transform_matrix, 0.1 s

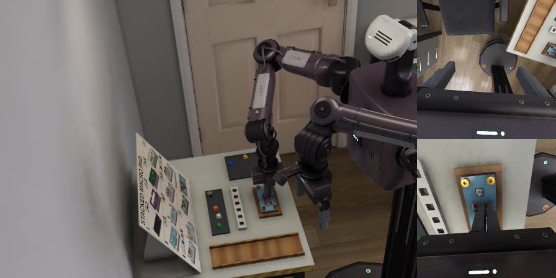R 330 -256 41, 0 0 -100, -98 22 0, 3. L 402 192 443, 0 0 -100, 0 -100 0, 110. Base. Camera 877 1077 1532, -20 -74 -65, -94 33 -9
right matrix: -0.217 -0.976 0.003 0.330 -0.976 0.217 -0.003 -0.256 0.002 -0.004 -1.000 0.041; gripper: 0.003
left matrix: 1.000 0.000 -0.001 0.402 0.000 -1.000 0.001 0.192 -0.001 -0.001 -1.000 0.443; gripper: 0.110
base: 0.000 0.000 0.000

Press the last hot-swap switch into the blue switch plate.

right matrix: -0.217 -0.976 0.002 0.330 -0.976 0.217 0.000 -0.256 0.000 -0.002 -1.000 0.036; gripper: 0.000
left matrix: 1.000 0.000 -0.002 0.403 0.000 -1.000 0.000 0.193 -0.002 0.000 -1.000 0.442
